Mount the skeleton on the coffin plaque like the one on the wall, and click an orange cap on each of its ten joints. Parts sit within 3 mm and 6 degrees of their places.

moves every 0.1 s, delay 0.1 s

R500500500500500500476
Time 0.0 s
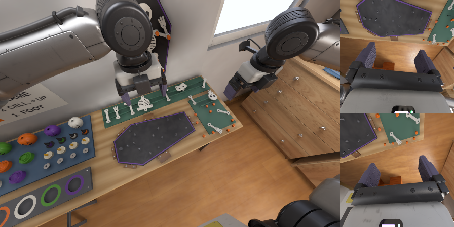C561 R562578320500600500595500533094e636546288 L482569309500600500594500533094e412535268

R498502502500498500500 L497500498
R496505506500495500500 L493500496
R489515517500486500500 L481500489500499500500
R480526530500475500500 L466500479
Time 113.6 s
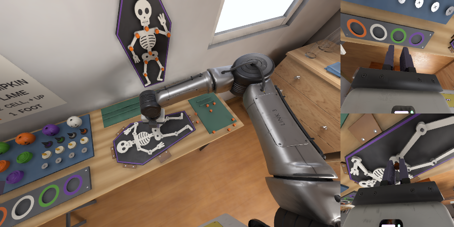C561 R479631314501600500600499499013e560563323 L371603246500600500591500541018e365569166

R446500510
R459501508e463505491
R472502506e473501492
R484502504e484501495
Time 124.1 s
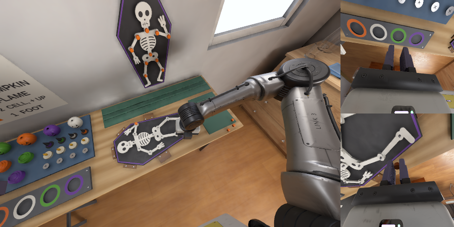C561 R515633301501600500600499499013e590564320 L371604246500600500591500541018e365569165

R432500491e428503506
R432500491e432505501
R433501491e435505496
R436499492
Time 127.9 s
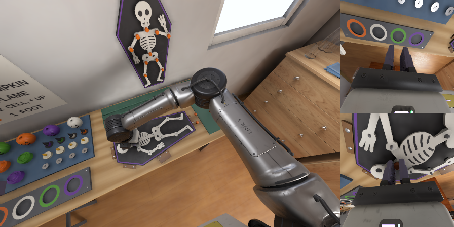C560 R455638292501600500600499499013e530570316 L371604246500600500591500541018e365569165

R500501500
R500500500
hold
hold
R500500500500500500510
R500500500500500500507
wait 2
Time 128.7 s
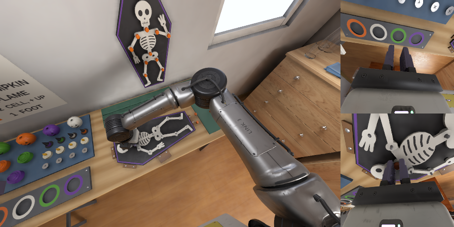C561 R455638292501600500600499499017e530570316 L371603246500600500591500541018e365569165

hold
hold
hold
hold
R500497500
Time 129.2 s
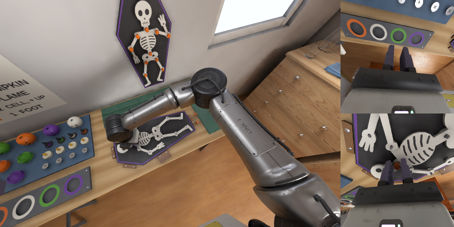C561 R455638292501600500600499499020e530570316 L371603246500600500591500541018e365569165

R501493500
R505488502
R512486506500500500524
R527489513
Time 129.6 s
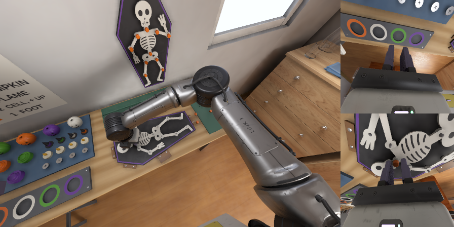C561 R457634293501600500600499499020e531569317 L371603246500600500591500541018e365569165

R543495520e544490513
R556499525
R561500527
R563500528
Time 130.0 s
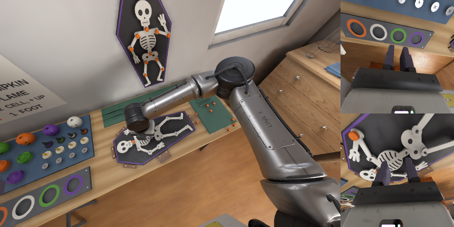C561 R475632301501600500600499499043e547564322 L371603246500600500591500541018e365569165

R563500528e568496502
R563501528e567495497
R563501528e566496492
R563501529e566498487
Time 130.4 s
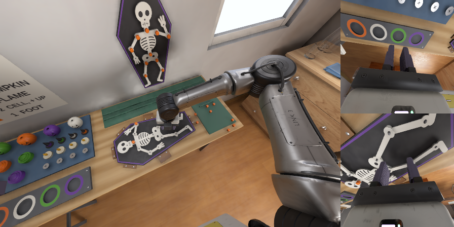C561 R501633313500600500600500499044e575564323 L371604246500600500591500541018e365569165

R563499528500500500500e564498482
R563500528e562500478
R562500528e556501476
R561500528e551501474
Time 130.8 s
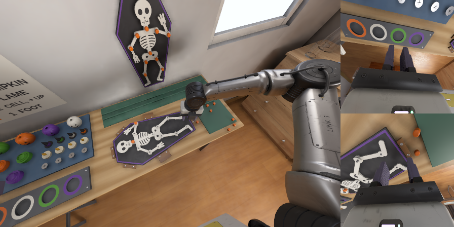C561 R527631325500600500600500500044e602563316 L371603246500600500591500541018e365569165

R559501527e546501473
R553501524e538502475
R545500520e527502480
R533501515
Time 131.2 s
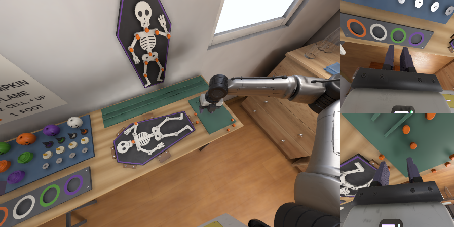C561 R550632335500600500600500500044e621564305 L371604246500600500591500541018e365569165

R522503511
R512506506
R506508503
R502507501
